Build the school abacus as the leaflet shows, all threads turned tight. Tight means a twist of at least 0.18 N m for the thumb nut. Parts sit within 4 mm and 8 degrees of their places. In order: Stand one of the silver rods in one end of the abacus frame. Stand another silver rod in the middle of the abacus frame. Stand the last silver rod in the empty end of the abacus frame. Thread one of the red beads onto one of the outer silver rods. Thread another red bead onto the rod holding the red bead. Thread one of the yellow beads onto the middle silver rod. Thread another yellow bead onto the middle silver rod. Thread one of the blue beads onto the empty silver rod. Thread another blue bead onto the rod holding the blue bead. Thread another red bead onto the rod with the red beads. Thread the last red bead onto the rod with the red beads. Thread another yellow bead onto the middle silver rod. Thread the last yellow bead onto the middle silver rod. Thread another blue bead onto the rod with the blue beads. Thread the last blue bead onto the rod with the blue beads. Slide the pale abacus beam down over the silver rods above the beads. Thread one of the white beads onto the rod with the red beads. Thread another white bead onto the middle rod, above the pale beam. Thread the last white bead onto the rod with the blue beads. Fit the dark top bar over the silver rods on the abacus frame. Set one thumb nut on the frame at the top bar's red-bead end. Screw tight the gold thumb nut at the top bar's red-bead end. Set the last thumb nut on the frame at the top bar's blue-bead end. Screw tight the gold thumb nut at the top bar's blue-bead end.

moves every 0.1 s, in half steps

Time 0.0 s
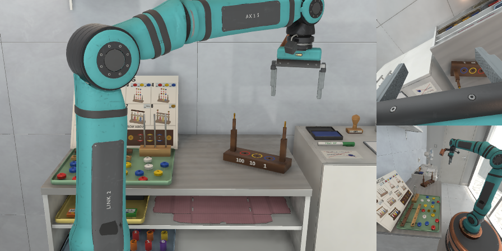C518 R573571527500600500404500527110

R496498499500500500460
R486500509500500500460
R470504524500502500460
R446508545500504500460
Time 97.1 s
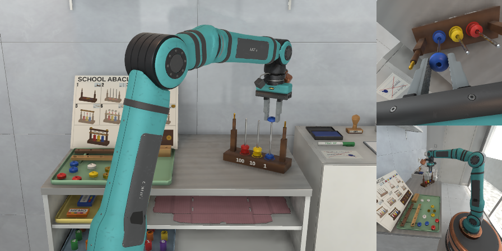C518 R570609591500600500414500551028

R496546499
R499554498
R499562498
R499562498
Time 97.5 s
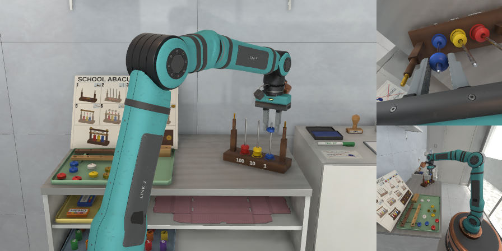C518 R570619591500600499414500551028

R498552500
R498536500502498500510
R496520499
hold
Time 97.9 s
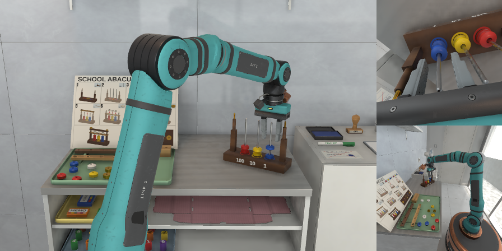C518 R570625591500600500414500550038

hold
R499496498
hold
hold
hold
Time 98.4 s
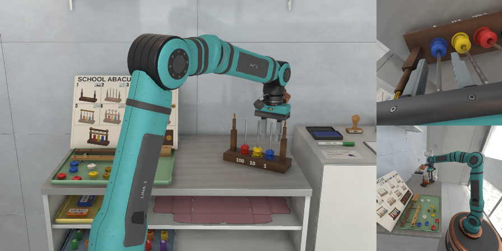C518 R570625591500600500414500550038

R498474500
R498448500
R498412500
R496386499500502500500
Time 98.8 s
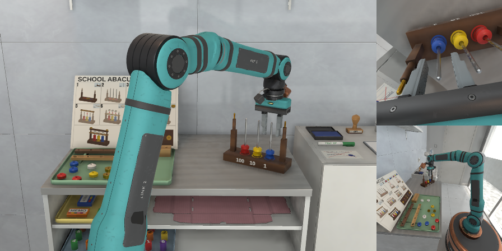C518 R570619591500600500414500550038

R492368498500504500500
R483364496500508500500
R463372493500510500500
R439386489500514500500
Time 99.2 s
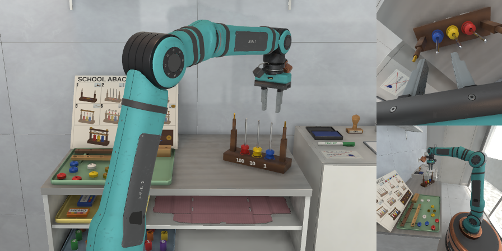C518 R568597590500600500416500554038

R411410485500516500500
R388434479500518500500
R372462475498518500500
R364484475500518500500
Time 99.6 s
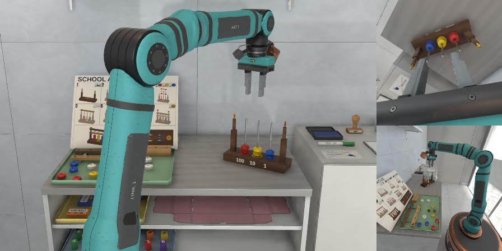C518 R551584588500600500421500562038

R362502475500518500500
R362512475500518500500
R364520475500518500500
R364524475500518500500
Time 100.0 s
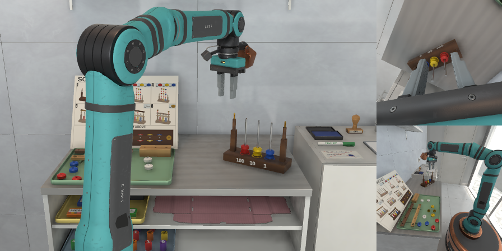C518 R528586583501600500429501570038

R366530476500518500500
R366534476500516502500
R366536476500516502500
R368538476501518502500
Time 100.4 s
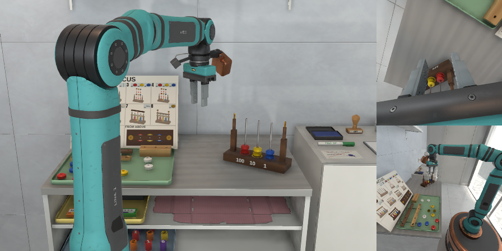C518 R505592580501600499436501577038

R368540476502518500500
R370542475502518500500
R370544477500518500500
R370546477500518502500
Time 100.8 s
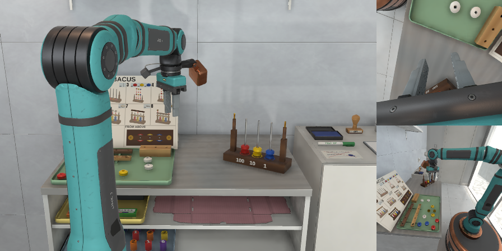C518 R483599576501600500445501583038

R370546477500518502500
R372548475500518502500
R372548475500518502500
R372548477501518502500
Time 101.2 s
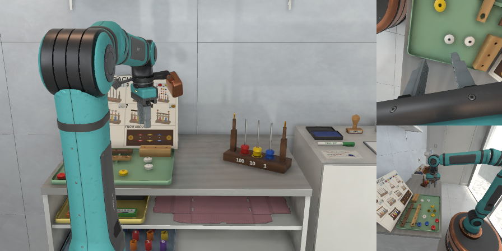C518 R461608572501600500454501589038

R372550477501518502500
R374552478501518502500
R374552478500518502500
R374552478500518502500
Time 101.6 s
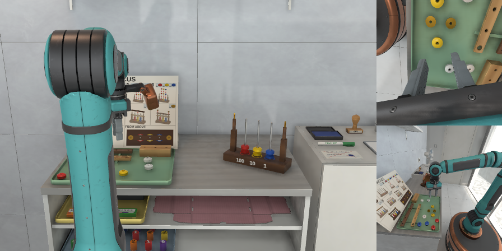C518 R439617568501600500464500593038

R374552478500518502500
R374554478500516502500
R374556478500516502500
R376558478500514500500
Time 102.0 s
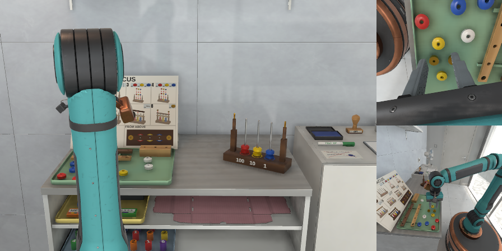C518 R417626564501600500474500597038

R378560479500512500500
R385560481500510502500
R411556485
R439548489
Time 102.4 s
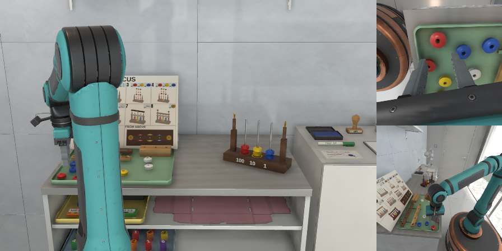C518 R398637561501600500480500598038

R469532492
R486514497
hold
hold
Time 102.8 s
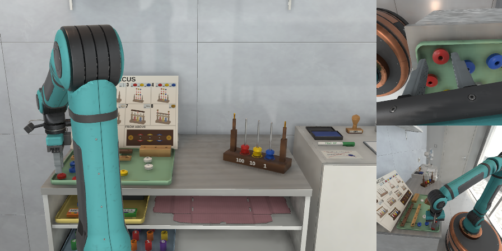C518 R394641560500600499480501598038

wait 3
R502498499
R504498499
hold
hold
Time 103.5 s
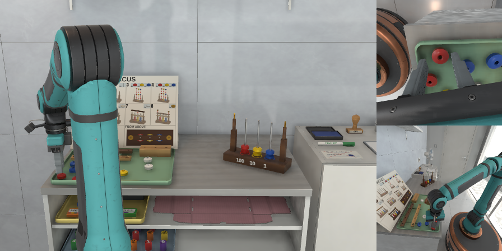C518 R394641560500600499480501598038

hold
R504508499502508500500
R504518499502516500500
R504528499
R502530499500508500500
